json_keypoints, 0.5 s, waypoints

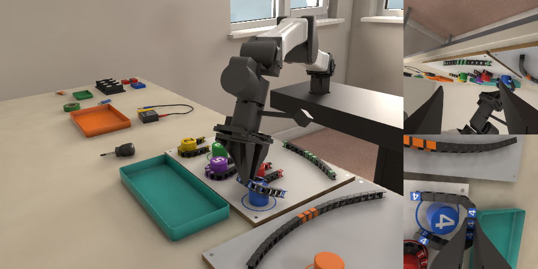R 630 30 60, 45 20 -87, 89 -2 46, 10. L 265 148 107, 53 -61 -59, 60 76 -25, 75. Camera 982 477 392, -46 -80 -39, -85 52 -6
{"right": {"points": [575.3, 6.3, 164.4, 616.5, 30.1, 53.3, 642.8, 29.6, 66.8]}, "left": {"points": [201.3, 221.4, 177.4, 293.2, 184.6, 94.6, 236.6, 112.2, 118.5]}}

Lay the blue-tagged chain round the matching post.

{"right": {"points": [577.2, 5.9, 151.7, 617.4, 29.4, 40.3, 641.3, 28.9, 52.0]}, "left": {"points": [201.3, 221.3, 177.5, 293.2, 184.4, 94.7, 236.5, 112.0, 118.5]}}
